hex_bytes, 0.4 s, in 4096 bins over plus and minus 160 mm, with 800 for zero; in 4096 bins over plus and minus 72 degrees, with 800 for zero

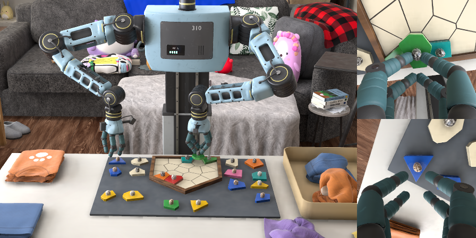R -251 892 1814, -6 100 -3, 51 0 -86, 24, tips 19 -20 131, 19 21 131, -19 19 131, -19 -19 131. L 81 886 1822, 2 100 6, -98 1 21, 8, tips 19 12 130, 19 -12 131, -19 -5 128, -19 6 128. Base. Camera 1755, 0 39 92, 100 0 0

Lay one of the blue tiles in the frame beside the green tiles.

8098118C9800800800C8B80080080080080080080080080080080080080F8048E57FE7FD7D6FFF800800800800800800800800800800800800800800800
